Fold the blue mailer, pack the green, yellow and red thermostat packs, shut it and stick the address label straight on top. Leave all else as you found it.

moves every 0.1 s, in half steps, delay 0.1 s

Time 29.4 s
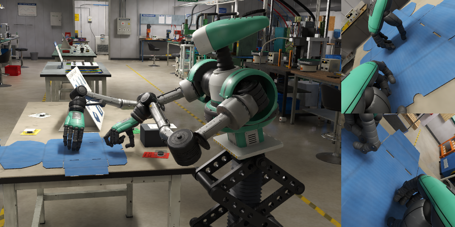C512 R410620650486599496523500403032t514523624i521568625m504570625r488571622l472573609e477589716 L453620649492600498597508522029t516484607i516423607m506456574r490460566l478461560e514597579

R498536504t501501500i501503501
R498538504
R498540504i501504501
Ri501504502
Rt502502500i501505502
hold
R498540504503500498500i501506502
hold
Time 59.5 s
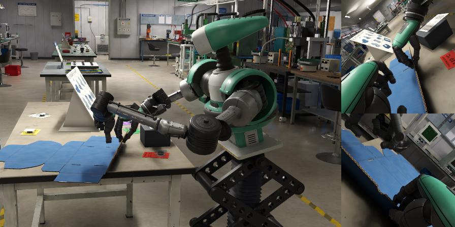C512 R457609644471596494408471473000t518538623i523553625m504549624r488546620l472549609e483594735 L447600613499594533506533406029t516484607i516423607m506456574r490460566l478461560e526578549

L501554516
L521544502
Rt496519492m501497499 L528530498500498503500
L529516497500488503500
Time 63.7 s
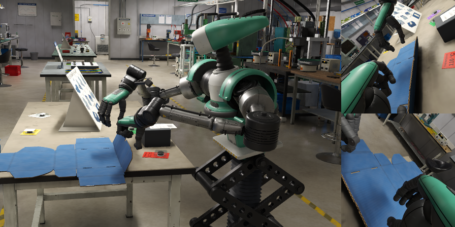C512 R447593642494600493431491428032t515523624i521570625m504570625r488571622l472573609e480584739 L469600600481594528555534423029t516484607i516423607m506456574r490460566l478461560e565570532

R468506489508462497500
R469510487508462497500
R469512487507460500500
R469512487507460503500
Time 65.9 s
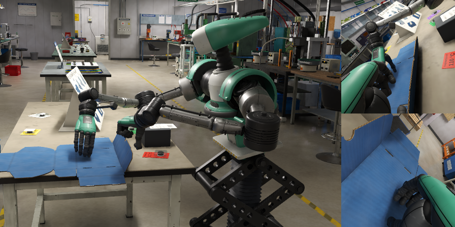C512 R425619630488599499523501403032t515523624i521570625m504570625r488571622l472573609e475586716 L469600600481594528555534423029t516484607i516423607m506456574r490460566l478461560e565570532

hold
hold
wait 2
R500504500
R503510500
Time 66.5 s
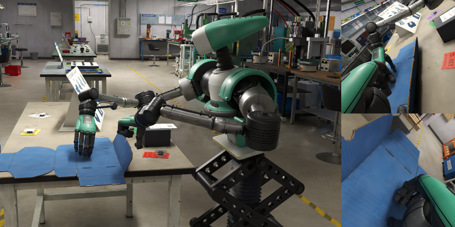C512 R425619630488599499523501403032t515523624i521570625m504570625r488571622l472573609e475586716 L469600600481594528555534423029t516484607i516423607m506456574r490460566l478461560e566569532

R503514500
R501518502
R501522502i501501500
R500528503 L500500500
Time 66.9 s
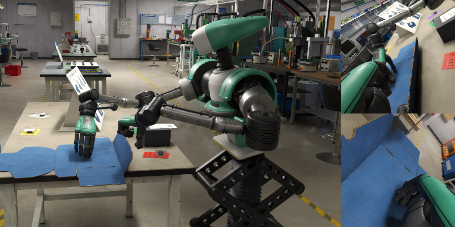C512 R426619630487599498523500403031t515523624i520568625m504570625r488571622l472573609e476587716 L469600600481594528555534423029t516484607i516423607m506456574r490460566l478461560e566569532

R500532503i501503501
R500536503
R500538503t500502500
R499540506t500507499i501500500m500498499
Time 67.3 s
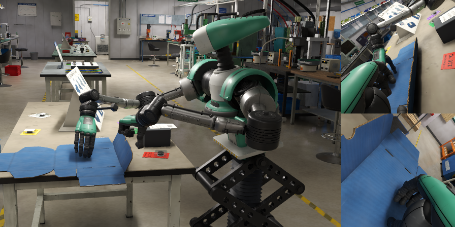C512 R426620630487599497523500403031t515523624i520568624m504570625r488571622l472573609e476587715 L470600600481594528555534423029t516484607i516423607m506456574r490460566l478461560e566569532

Rt501512498i501498500m500497499
Rt501513498
Rt501514498i500496500m500498500
Rt502509498
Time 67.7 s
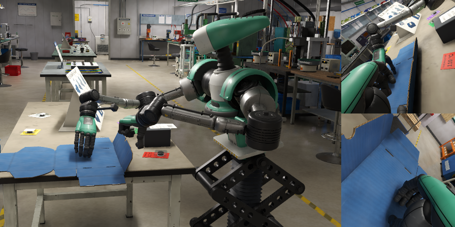C512 R426620629487599497523500403024t514529623i520567624m504567624r488571622l472573609e476587716 L470600600481594528555534423029t516484607i516423607m506456574r490460566l478461560e566569532

R499540506t501502500i501499501m500501500 L496502501501500502500
Rt501498501 L498518501509504506500
R499542508t501495502i501502502m500502501 L498536501517508510500
Rt500494502 L493546497522512514500
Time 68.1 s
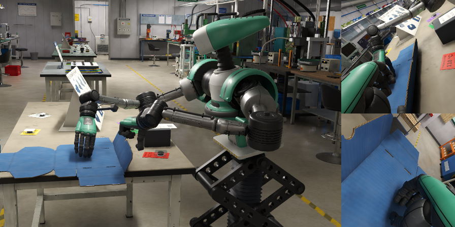C512 R426620629487599496523499403019t515533622i520565623m504568624r488571622l472573609e476588715 L470602600479592532552539424029t516484607i516423607m506456574r490460566l478461560e567570532

Ri501503502m500501501 L484544494525516514500
Rt501493502m500501500 L465528488521518512500e472538510
Ri501504502 L448508485513518508500
L435492492504516502500
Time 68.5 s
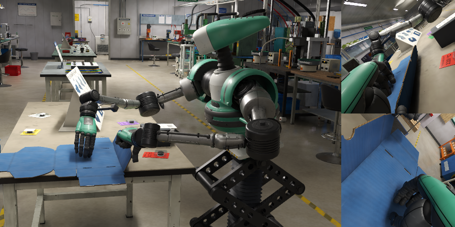C512 R426620629487599496523499403020t515533623i520565623m504569625r488571622l472573609e476588715 L466608599475584549539555426029t516484607i516423607m506456574r490460566l478461560e566576533

Rt500492502 L428486502500516500500
L427488522500514500500
L434492542500514500500
L452498561499512498500e430510532
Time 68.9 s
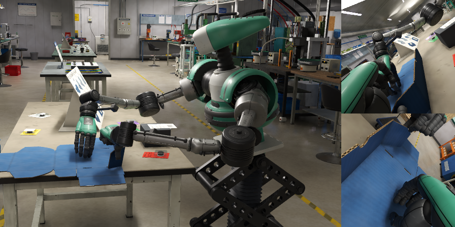C512 R426620629487599496523499403020t515533623i520565623m504569625r488571622l472573609e476588715 L453606602480583553530556423029t517484607i516423607m506456574r490460566l478461560e550583538

L469504571499512498500e446506528
L486510571500512500500t499499499e463508521
L501514568500510500500
L513514557500508500500t499499500
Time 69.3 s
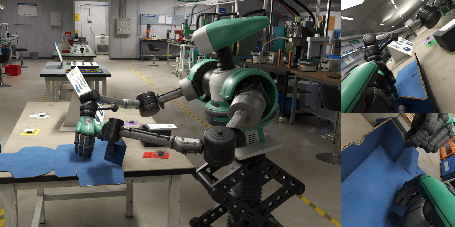C512 R426620629487599496523499403020t515533623i520565624m504569625r488571622l472573609e476588715 L448607616485583554523556420028t516483607i516423607m506456574r490460566l478461560e537585545

L522516546500506500500
L521508527500504500500
L511494509
L496468488496502498500t501501500
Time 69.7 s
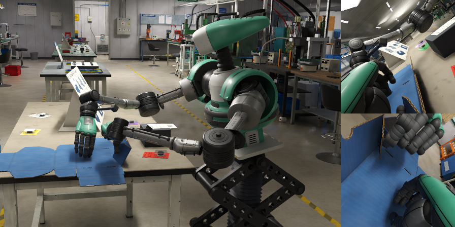C512 R426620629487599496523499403020t515533623i520565624m504569625r488571622l472573609e476588715 L453608624487583554520556419028t515483607i516423607m506456574r490460566l478461560e537587546

L481446469490500497500
L457442449485500496500
L438454436479498495500e454448511
R497544510 L429476423483494497500
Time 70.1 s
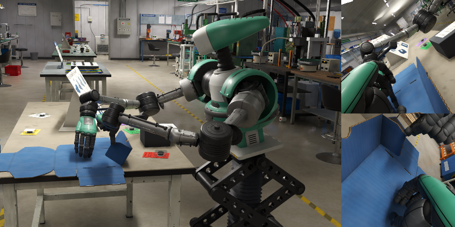C512 R426620629487599496523499403020t515533623i520565624m504569625r488571622l472573609e476588715 L448598616489587547520549415029t516484607i516423607m506456574r490460566l478461560e534582545

L430492415488488501500
L433506408491482504500
L432508406492478506500
L430518410494478509500
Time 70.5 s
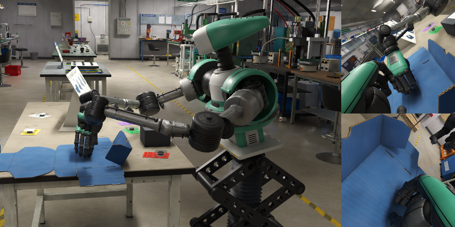C512 R426620629487599496523499403020t515532623i520565624m504569625r488571622l472573609e476588715 L435596598484591538528541413029t516484607i516423607m506456574r490460566l478461560e527575548

L428528418498478511500
L429548430502478513500e476506522
L434570444504480512500e475516527
L453582464507486510500e479528529
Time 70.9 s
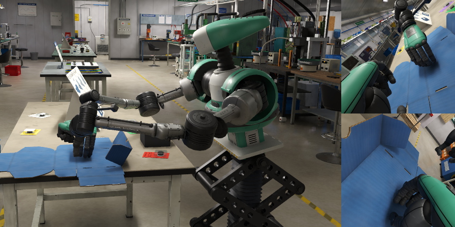C512 R426620629487599496523499403020t515532623i520565624m504569625r488571622l472573609e476588715 L420603581471589535538544419029t516484607i516423607m506456574r490460566l478461560e523575551

L471584483509492506500e488532528
L487556495506496505500
L493526500
L494506499
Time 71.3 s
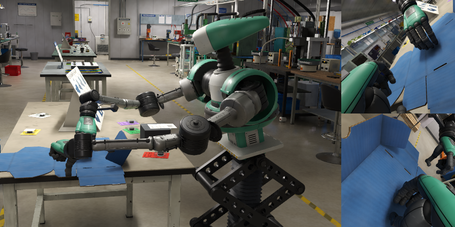C512 R426620629487599496523499403020t515532623i520565624m504569625r488571622l472573609e476588715 L416616578465586538540550423029t516484607i516423607m506456574r490460566l478461560e519581557

hold
L496506501
L496520501503500500500
L497538502506500501500
L496546508506500501500
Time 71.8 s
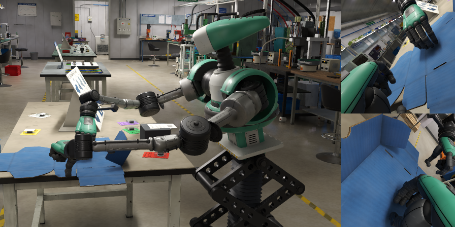C512 R426620629487599496523499403020t515532623i520565624m504569625r488571622l472573609e476588715 L416617578464585538540551423029t516484607i516423607m506456574r490460566l478461560e519581557

L492542513
L489528522
L486510529
L485486528
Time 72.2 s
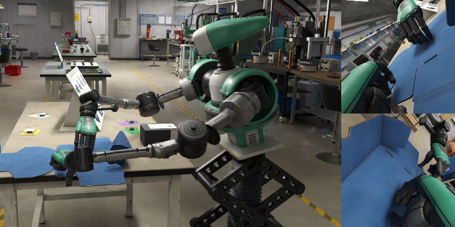C512 R426620629487599496523499403020t515532623i520565624m504569625r488571622l472573609e476588715 L415624581464584540539553425029t516484607i516423607m506456574r490460566l478461560e518585560

L485470518497500500500
L486458515498502501500
L488452521500502503500
L485450535502502506500
